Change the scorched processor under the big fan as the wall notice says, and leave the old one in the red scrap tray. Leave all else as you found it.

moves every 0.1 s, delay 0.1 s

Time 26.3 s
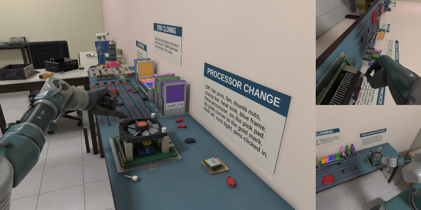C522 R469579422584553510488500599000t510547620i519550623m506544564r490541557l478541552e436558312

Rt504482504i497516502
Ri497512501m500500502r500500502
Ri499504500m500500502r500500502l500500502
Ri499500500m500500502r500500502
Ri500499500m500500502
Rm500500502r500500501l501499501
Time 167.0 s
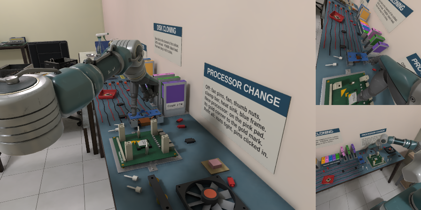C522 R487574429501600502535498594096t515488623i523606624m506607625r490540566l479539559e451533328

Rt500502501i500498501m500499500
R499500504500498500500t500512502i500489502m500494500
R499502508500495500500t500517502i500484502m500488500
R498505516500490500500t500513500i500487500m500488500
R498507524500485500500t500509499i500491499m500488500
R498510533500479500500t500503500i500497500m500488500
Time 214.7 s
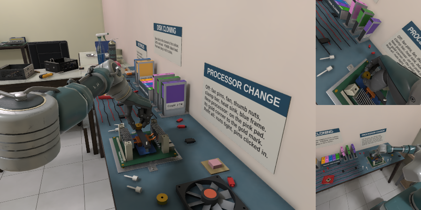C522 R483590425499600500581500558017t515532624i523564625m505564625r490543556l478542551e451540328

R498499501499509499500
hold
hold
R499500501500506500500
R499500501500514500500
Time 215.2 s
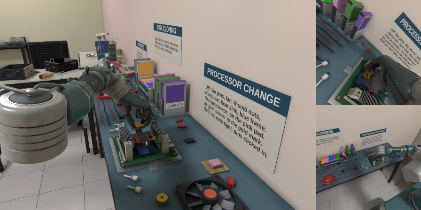C522 R483590425500600500590500543017t515532624i523564625m505564625r490543556l478542551e452540331

R498500501500523500500
R498500501500527500500t505528488m500487494
R498499501500519500500
hold
hold
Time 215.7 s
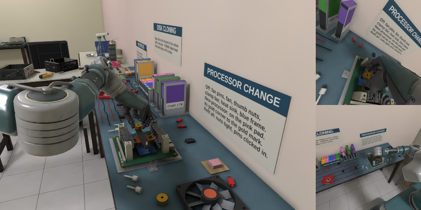C522 R483590425500600500599500511017t514532623i523564625m505564625r490543556l478542551e454541339

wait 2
Rt504522492i498488496m500489496
Rt501508498i499496499m500496499
Rt500499500i500501500m500501500
Rt500499500i500501500m500501500
Rt500498500i500501500m500501500
Rt500498500i500502500m500502500
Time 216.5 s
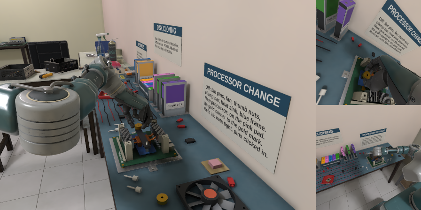C522 R483590425500600500599500510021t514530624i524567625m505566625r490543556l478542551e455541339

Rt500493500i500505500m500505500r500499501l500499501
Ri500507500m501507500r500500503l500499504
Ri500504500r500499504l500499503
Rt501497501i500501500m501501500r500497505l501499505
R500500500500499500500i500498500m501499500r500498505l501499504
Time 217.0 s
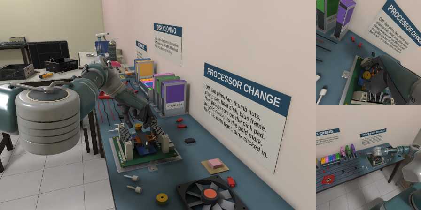C522 R483590426500600500599500510035t514524624i524573625m506573625r490543559l478540554e455541339

R500500500500491500500r500499505l501499504
R499500500500481500500i500499500m500499500
R499500500500469500500r500500502e492494476
R499500500500460500500l500500501
R500499499500455500500r500500501
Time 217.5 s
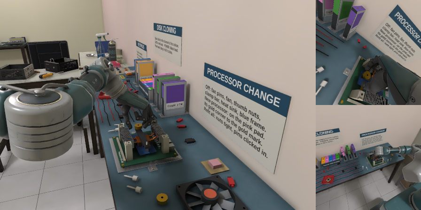C522 R483590425500600500594500534034t515522625i524571625m506570625r490540565l479539559e453541333

R500499499500454500500m500501500
R500498500500455500500
R500498501501457500500
R501499501501458500500
R501500500500458500500
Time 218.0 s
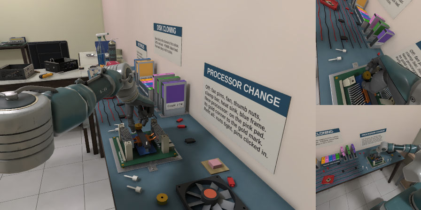C522 R483590425499600499542501591035t515522625i524571625m506572625r490540566l478539560e449539325

R500500501500456500500
R499499501500455500500e509507523
R498499501501465500500
R498498501501482499500
hold
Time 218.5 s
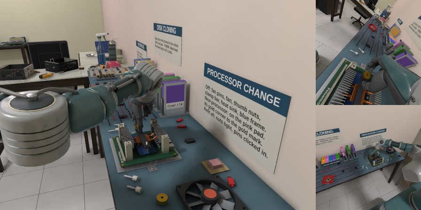C522 R484590425499600500472500596035t515522625i524571625m506572625r490540566l478539560e453541333

hold
Rt500502500
Rt500506500i500494500m500494500
Rt500506500i500490500m500489500
Rt500506500i500495500m500495500
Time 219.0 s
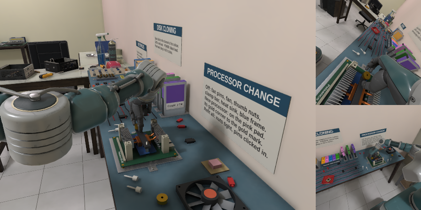C522 R484590425500600500467500595032t515524625i524570625m506570625r490540566l478539560e453542334

Rt500506500i500495500m500498500
Rt500501499i500498499m500498499
Rt501517494i499490497m500490496r500500498l501500498
Rt503530487i497484494m499483493r500500497l501500497
Rt502526490i498486495m499486494r500500497
R499499501500504500500t502526490i498486495m499486494r500500497l501500497
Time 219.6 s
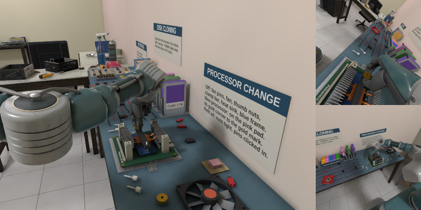C522 R483590425500600500468500595018t516530624i524563625m506564625r490540564l479539558e453542334

R499499501500510500500r500500497
R499499500500519500500t502525491i497487496r500500497l501500498
R499499500500526500500t502523491i497488496r500500497l500500498
R499499500500523500500t503522492m500487495l500500498e495491486
R499499500500512500500t503524491r500501497l500501498
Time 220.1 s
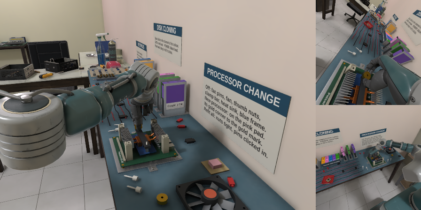C522 R483590425500600500491500600018t515530624i524562625m505564625r490540560l479539554e451541329

Rt504526490i498486495m500485494l500501498
Rt504527489
Rt504526490r499501499l500501499
R499499500500504499500t504525491i497487496
R499499500500511499500m499486494r500501499l500501499
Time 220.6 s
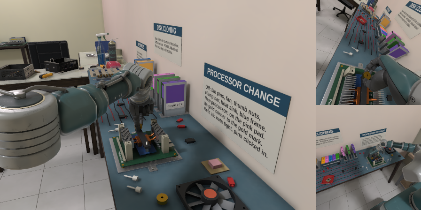C522 R483590425499600500502500600018t515531624i524562625m506564625r490541557l479541552e451539327

R499499500500519500500t503524491i498488496r500501499
R499499500500527500500t503523492r500502499
R499499500500524500500t503521493i498488496m500487495
Ri498489496
Rt505520493
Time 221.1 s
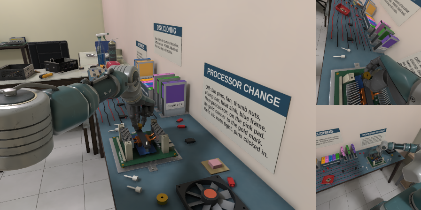C522 R483590425500600500535500594018t513530624i524562625m506564626r490543556l478541551e449537324

Ri498490497m500488495
R499499500t506519494i497491497
R499499500500505500500t506520494m499487495
R499499500500511500500i497490496
R499499500499519500500
R498499500499526500500
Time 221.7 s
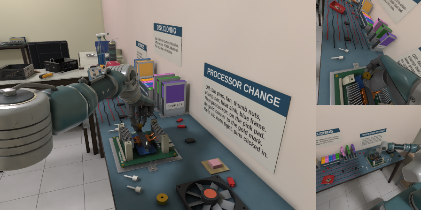C522 R483590425500600501542499591018t514530624i524562625m506564626r490543556l478541551e449537324

R499499500500523500500
R499499500500513500500t506521492m500487494
hold
hold
R499499500500501500500t508524491i498488496m499485493
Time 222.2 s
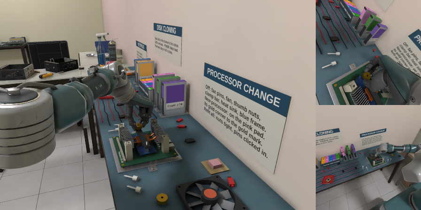C522 R483590425500600500565500576018t513530624i524562625m507565626r490543556l478541551e450537325

R499499500500507500500t508526490i498487496m498484493
R498499500500514500500t509527489i497486495m498483492
R498499500499523500500
R498499500500527500500t509526490m500485493e506499513
R499499500500520500500
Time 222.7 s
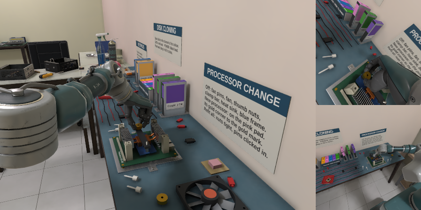C522 R483591425500600500578500563017t513531623i524562625m505564625r490543556l478541551e451538327

Rt510524491i497487496
hold
Rt512522492i498489496m500486494
R499499499499502500500t512520493m500487495
R498499500500507500500t512519494i497490496
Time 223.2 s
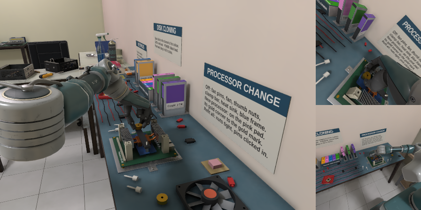C522 R483590426500600500587500549017t512531624i525561625m506564625r490543556l478541551e452538330

R498499500500514500500t512518494m499488495
R498499500500523501500i497491497
R498499500499527501500
R498499500499520500500t511520493i497489496m499485494
Rt511522492i497488496m499484493
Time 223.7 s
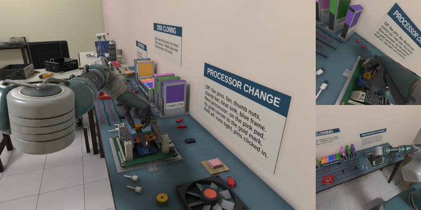C522 R483590426500600500598500520017t513531624i525561625m506565626r490543556l478541551e454539336

R499499499500503500500t512523492
hold
hold
R498499499499507500500t512522492
R498499499499515500500
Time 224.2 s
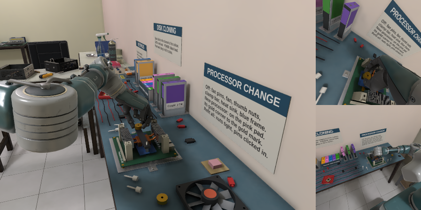C522 R483590426500600500599500516017t513531624i525561625m506565626r490543556l478541551e454539338

R498500499500524501500e506500522
R498499499500528501500t513521493i497489496m499485493
R498499499499520501500t513520493
R498500499499510500500t512521493i496488496m499483493
R497499497t502516495m500482493
